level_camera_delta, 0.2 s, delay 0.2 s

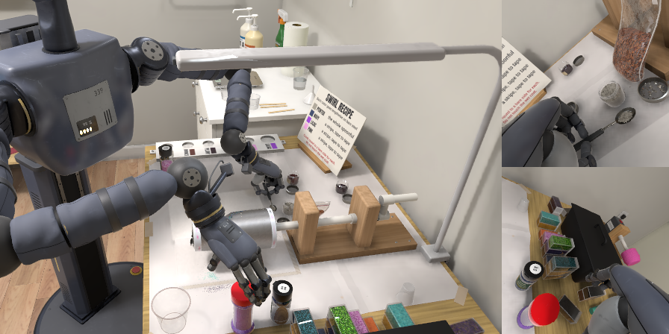R -4 620 544, -3 100 -5, 86 0 -51, 96, tips 15 -12 123, 21 106 124, 4 106 125, -13 107 122, -28 104 102. L 81 797 1034, 3 100 1, -98 3 -20, 0, tips 18 -35 106, 19 -55 108, 6 -44 66, -10 -41 59, -22 -41 53. Base. Camera 811, 2 56 83, 100 -3 0

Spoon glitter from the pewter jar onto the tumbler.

R500500500 L501473496500504499501t500497499i501504498r500500500l500500500 B500500500
